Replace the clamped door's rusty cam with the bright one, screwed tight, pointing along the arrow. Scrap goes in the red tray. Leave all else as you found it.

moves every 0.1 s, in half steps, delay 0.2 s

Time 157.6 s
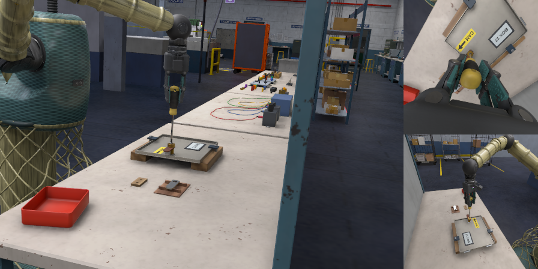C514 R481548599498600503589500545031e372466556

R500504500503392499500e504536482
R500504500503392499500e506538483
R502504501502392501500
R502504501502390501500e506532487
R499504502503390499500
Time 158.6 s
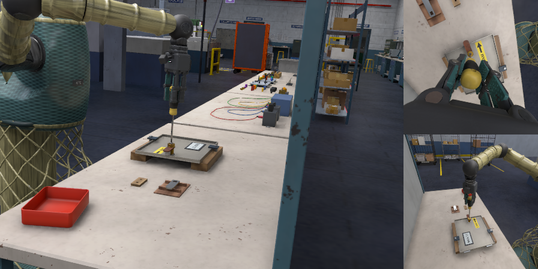C514 R481548599497600497426500567031e374482549

R499504502502394501500
R499504502502396501500e495528487
R499504502502396501500
R500504500502396501500e495528487
R500504500502396501500
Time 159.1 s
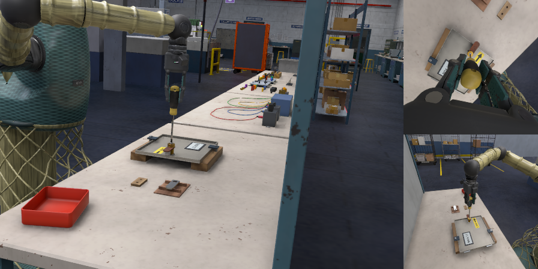C514 R481548599501600495403500475031e373487546

R502504501502396501500e496526489
R501504503502402501500
R501504503502434501500e500516496
hold
hold
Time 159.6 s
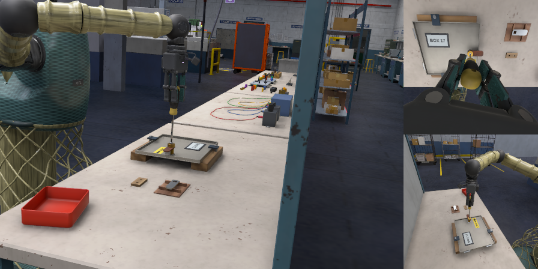C514 R481548599503600498461499408031e373492544

R500504500
hold
R500496500
R500488500500504500500
R499486502500536500500e499492502
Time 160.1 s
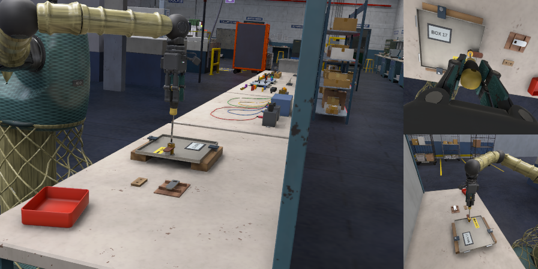C514 R481548599503600498465500406031e372493544

R499492502500574500500e502486505
R500498500500594500500e503480508
R500498500500600500500
R500498500498602499500e504478511
R499498502498602499500
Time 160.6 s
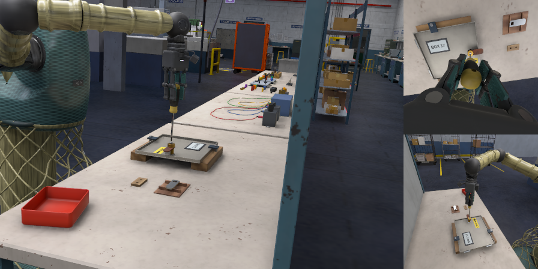C514 R481546599502600497421500439031e373488546

R499500502500602500500e504478511
R500498500500604500500e505482509
R500500500500604500500
R499498502500606500500e501474512
R499498502500608500500e500480509
